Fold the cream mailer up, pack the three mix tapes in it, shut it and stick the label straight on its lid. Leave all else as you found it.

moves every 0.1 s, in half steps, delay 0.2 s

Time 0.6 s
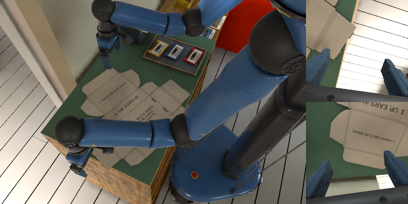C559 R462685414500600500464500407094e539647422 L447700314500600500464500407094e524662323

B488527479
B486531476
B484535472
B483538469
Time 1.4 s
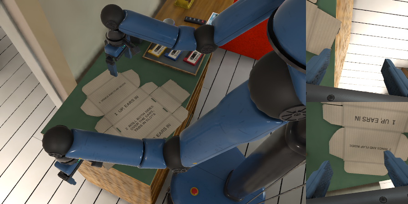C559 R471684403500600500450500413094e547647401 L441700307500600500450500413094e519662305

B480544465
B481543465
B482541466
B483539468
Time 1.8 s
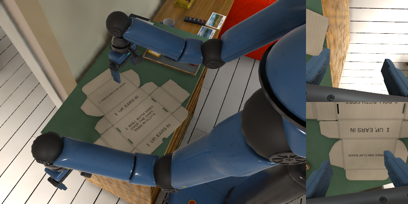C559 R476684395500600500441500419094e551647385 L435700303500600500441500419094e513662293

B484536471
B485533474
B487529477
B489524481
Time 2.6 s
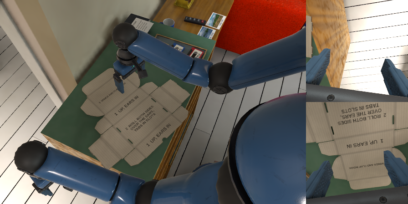C559 R481684383500600500430500429094e554647361 L427700298500600500430500429094e501662276

hold
hold
hold
hold
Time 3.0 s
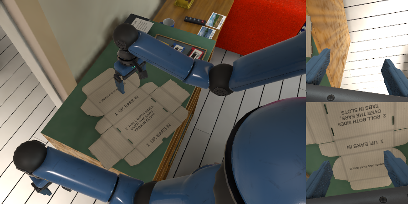C559 R481684383500600500429500430094e554647359 L427700298500600500429500430094e500662275

hold
R515512515501524502460 L505506522502476499460
R532526534501546502460 L512510547502454499460
R538532542499554503460 L516512556503448501460
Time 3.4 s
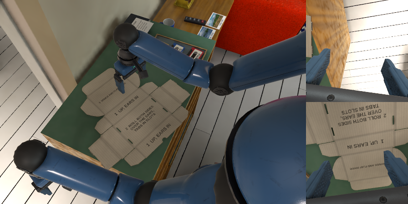C559 R482685383500600500427500431094e554647359 L427700299500600500431500428094e500662275

R538532542499554503460 L517512558503446501460
R539532540499554503460 L516512556503446501460
R538530538502554504460 L514512553503446501460
R536528537502554504460 L513512551504446500460
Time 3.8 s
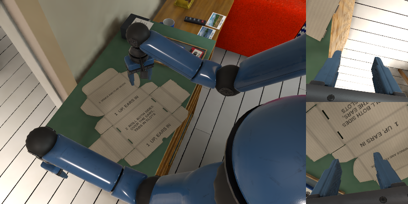C559 R490692393498600500406498467054e561651361 L430703311499600502465502406054e501662278

R534530538501554502460 L514512553504446498460
R536532539501554502460 L515512555504444498460
R537532541501554502500 L513512555503444501460
R537530541499554503500 L515512555503446501462
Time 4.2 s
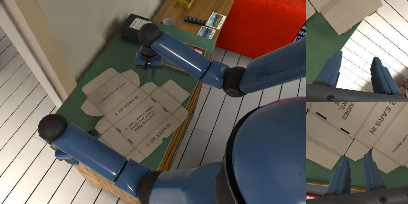C559 R498699401496600502400496508020e568655362 L433706323499600503506504400046e502661281

R536528539500554504500 L515512555504446500500
R537530536502554504500 L514512553504446500500
R536530537501552502500 L513512551503448501500
R529524531501542502500 L512508543503458501500
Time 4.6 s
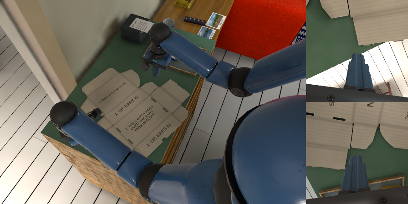C559 R506706410495600503412494548000e574658364 L436709336497600505546506411000e503660286

R520516522501530502500 L509506531502470499500
R511508510500516500500 L505504515502484499500
hold
hold
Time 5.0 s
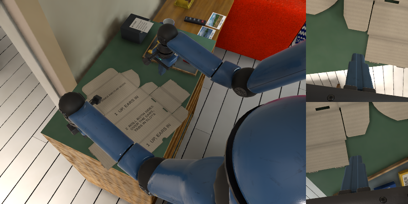C559 R512710416495600505430493571000e578659364 L439711344495600504569507428000e503659290

hold
hold
hold
R501498502
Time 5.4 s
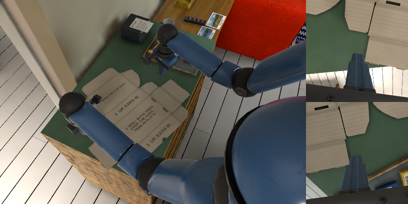C559 R512711416495600505430493571000e578659365 L439711344495600505570507429000e503659290

hold
hold
hold
R500504500 L500504500
R500518500e500518500 L500518500e500518500
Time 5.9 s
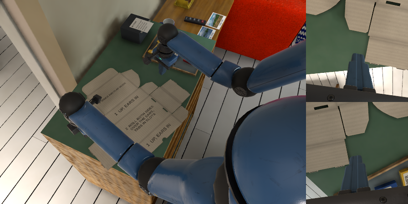C559 R512710416495600505430493571000e578659365 L439711344495600505570507428000e503659290

R500532500e500536500 L500532500e500536500
R500540500e500544500 L500540500e500544500
R498534501e500538500 L500534500e500538500
R500522500e500526500 L500522500e500524500
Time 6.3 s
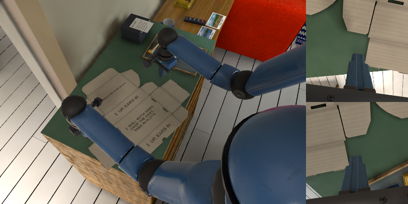C559 R512716416495600505430493571000e578663365 L439716344495600505570507428000e503663290

hold
hold
hold
hold
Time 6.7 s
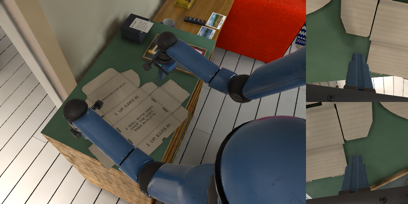C559 R512720416495600505430493571000e578669365 L439720344495600505570507428000e503669290

hold
R500514500 L500512500
R500528500 L500524500500498500500
R500532500 L500530500
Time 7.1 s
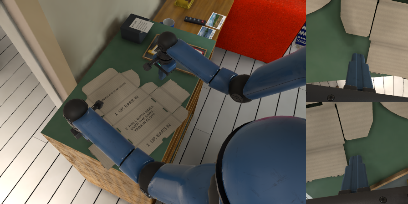C559 R512720416495600505430493571000e578668365 L439720344495600505570507428000e503669290

R503528497 L504528498
R513516486 L515516485
R526504474 L529504472
R535504465500498500500 L536504463
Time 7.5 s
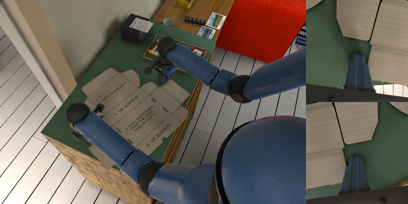C559 R512726416495600505430493571000e578669364 L439726344495600505570507429000e503669290

R536504463 L536504463
R524504474 L524504474
L510504489
R503504497
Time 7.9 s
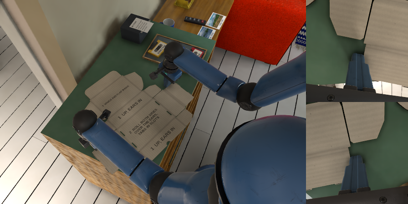C559 R518726410494600506430492571000e585672359 L445726337494600506570508429000e510673284

hold
R502498495498500501540 L502498499499498498540
R500468480495498509540 L498468501499492492540
R500436461494494520540 L493438505502486484540
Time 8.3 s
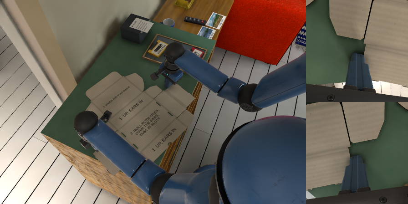C559 R519726409495600505430492571000e586673358 L446726337495600505570507429000e511673283

R514444431490490537540 L493444505502474469540
R529468405485486552540 L497468503502462455539
R536480391482482560533 L499480503505454452500
R535480389482482560500 L500484500508454453500
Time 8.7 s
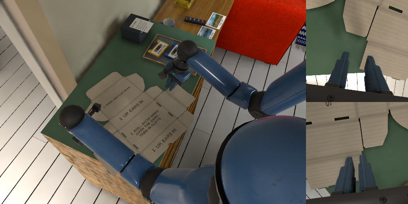C559 R521716397474596498428482567019e594676352 L445717338512599507581494441038e504670286

R535480389482484560500 L498484501509452455500
R534482392485484561500 L496484502510450458500
R532490403498482560500 L498484501511450456500
R530500417514482557500 L498484501510452452500
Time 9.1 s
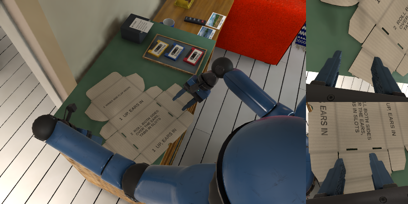C559 R529712373436574481434458562045e620677331 L445713338541588522590465472055e492664287

R526508430526484554500 L499484503506456449500
R524514440533488551500 L499484503503462446500
R520522450534488548500 L498486501502466445500
R515526459534488548500 L496486502502468445500
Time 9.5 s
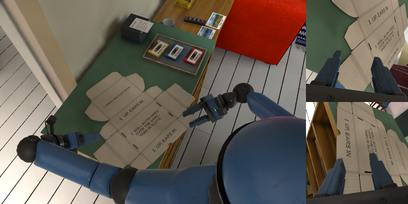C559 R535712356413544478451426546045e635670311 L444709338559567545575434500055e485661284

R507528475531490541500 L497486503503464446500
R497530493525492533500 L499486503505460450500
R494522501515494520500 L501488502503464457500
R498508501506498508500 L501490502502472469500
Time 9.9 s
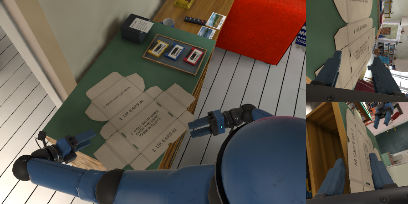C559 R537719348404519479476406523045e637667306 L444706339567539564540409514055e477656281

L500492500501482482500
hold
hold
hold
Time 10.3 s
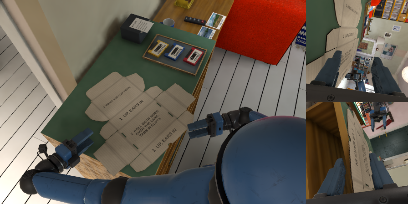C559 R537721349403513478483403519045e635669309 L444704339560525576517403518055e480660277

hold
hold
R484504513 L500500500
R469510529
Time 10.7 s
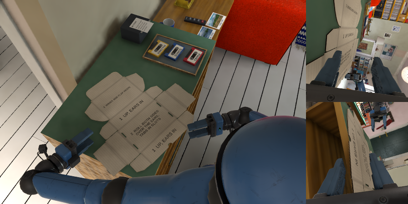C559 R537721349403514478482403519045e635669309 L444704339560525576517403518055e480660277

R463512536501500497500
R466510532
R480506520
hold
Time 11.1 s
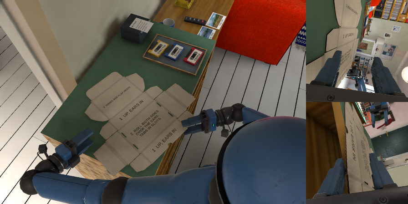C559 R530723354403514478481403518045e632672315 L444704339560525576517403518055e480660277

R502500499
R502500499500500500460
R500500500500500500460
R498498501500500500460
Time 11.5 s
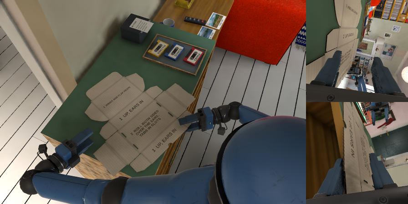C559 R529723356404515478481403518045e630673317 L444704339560525576518403518055e480660277

R500498500500500500462
hold
hold
hold
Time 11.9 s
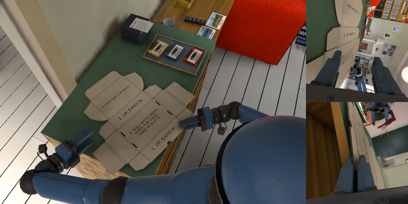C559 R528723356404515478481403518007e630673317 L444704339560525576517403518055e480660277

hold
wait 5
R500502500
hold
hold
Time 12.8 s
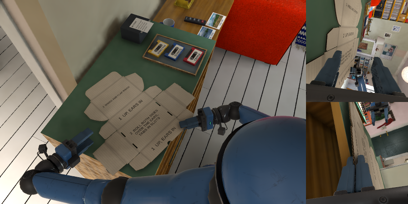C559 R529723356403514478482403518006e630673317 L444704339560525576518403518055e480660277

hold
R500474509477498486500 L503500503
R500446520453494472500 L509502507500498500500
R499440527444492467500 L510504509
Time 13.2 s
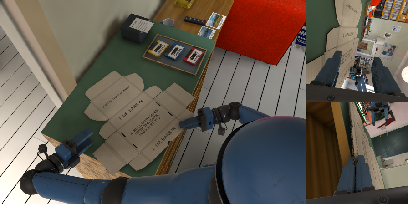C559 R529723356404515477480404520006e630673317 L444704339560525576518403518055e480660277

R498444531444490467500 L510504509502498499500
R499446542453482472500 L508502509
R497448554460476478500 L510504509500498500500
R498452560463472481500 L510504509500496500500
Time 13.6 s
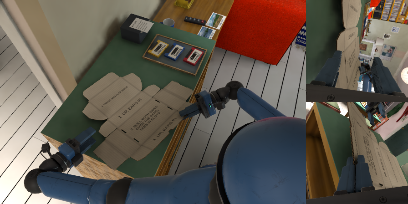C559 R528710362411526462457425551006e625674319 L446705341559524577517403517055e483661277

R499458557466474482500 L509504507
R500474535480484489500 L506502504
R500490511
R501498497497500499500
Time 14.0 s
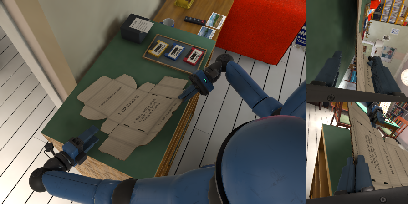C559 R528700375424525440438446556006e611678338 L448706342558524578517403518055e486664277

hold
R499500498
hold
R499500503 L499500503
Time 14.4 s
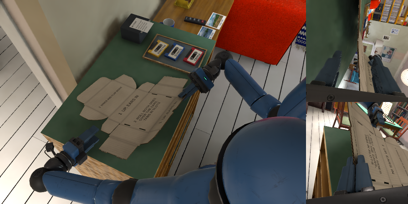C559 R528699375424524439437446556006e610678340 L448706342558524578517403517055e486664277

R499500503
hold
hold
L517506525
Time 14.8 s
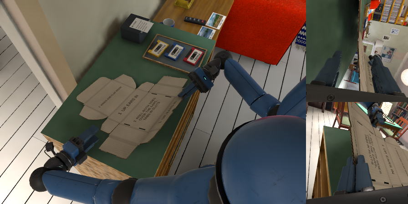C559 R528699375425524439437446556006e610678341 L448706343558524578517403517055e486664277

L536514548
R500500500 L544518557
L542518556
L540516557
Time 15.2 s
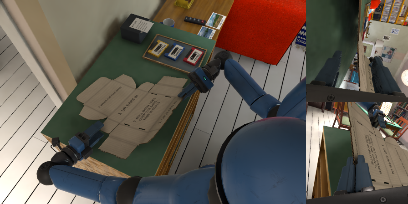C559 R528699375424524439437446556006e610678341 L453708349558524578517403517055e489665279

L537514551
L523510529
hold
L500500500
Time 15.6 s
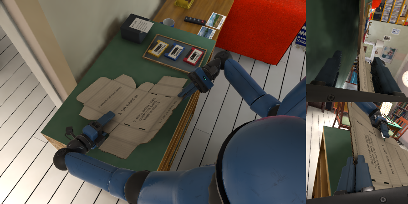C559 R528699375424524439437446556006e610678341 L462712361558524578517403517055e493667283

L500498500500500500460
L500498500
hold
hold
hold
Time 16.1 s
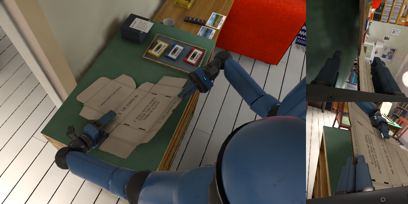C559 R528699375424524439437446556006e610678341 L462712361558524578517403517055e494667283

hold
hold
hold
hold
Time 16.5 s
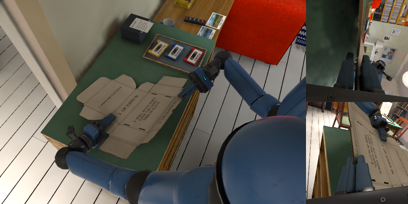C559 R528699375424524439437446556006e610678341 L462712361558524578517403517016e494667283

hold
R499498498490500487500 L500488504514510522500
R496496495483498475500 L500478509528520545500
R493496494481498471500 L502474510531526547500
R491498495483500470500 L506476508532526545497
R491502495484500472500 L509478505532528545507
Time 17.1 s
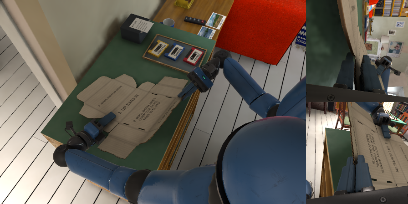C559 R528699375427527437433456559006e609678342 L462709362560526576534406505016e494666284

R491504493484500474500 L512482502531530546500
R489506490484500474500 L512488497532530545500
R491510489486500473500 L513492494534528544510
R490514487488502472500 L514498492535528546500
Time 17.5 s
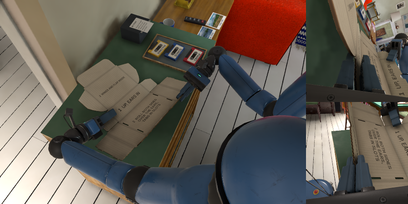C559 R526699373434533433425479563006e607678345 L463704364565530570561425475015e492665286

R487518486489502474500 L515504489535526546490
R485520485489504474500 L518510486537526545500
R485524485492504475500 L517518484537524545500
R485528485494504476500 L516526482527520532500
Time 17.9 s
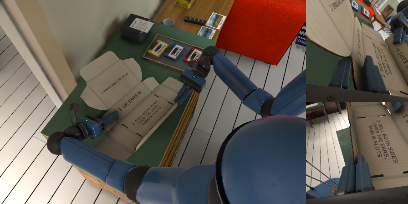C559 R524702371441539429423501564006e605678347 L464704362567535566574460446026e494666286

R485530485495506478500 L514532481516516517500
R487534486495506478500 L507534486510514509497
R487536490498504479500 L506538489507512506500
R488532492498504481500 L503540492504510505500
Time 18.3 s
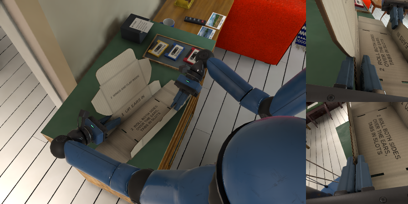C559 R522709367447545428427519565006e603677348 L467709358568538563571490430016e495667284

R491528493500506485500 L502536495503508503493
R494516496500504491500 L503520497501506502485
L499504498501502502500
hold
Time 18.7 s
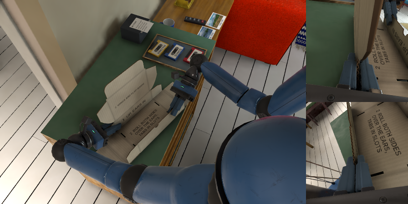C559 R519716365452552429432530567006e602677349 L467717356572537559565496424007e490664287

R503504501
hold
hold
R503504501502500499524 L500504500496502506500
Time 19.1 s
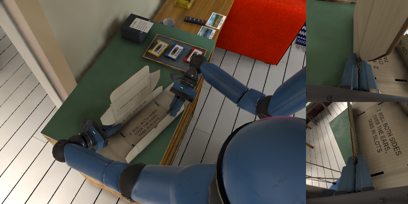C559 R519716365452551429433531567006e602677349 L467717356572537559565496424006e490663287

R504504498505500502500 L500506500493500509500
R506500493521498519500
R512494488541496535500 L499508498492502508500
R518482490552500534500
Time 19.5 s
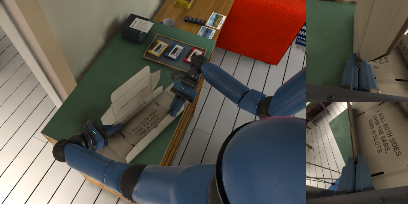C559 R519716365450552430432527568012e602677348 L467717356571537559565497424006e490664287

R526472495557506526500
R540470502559514509500
R553474506560522498470
R562488502563526495500
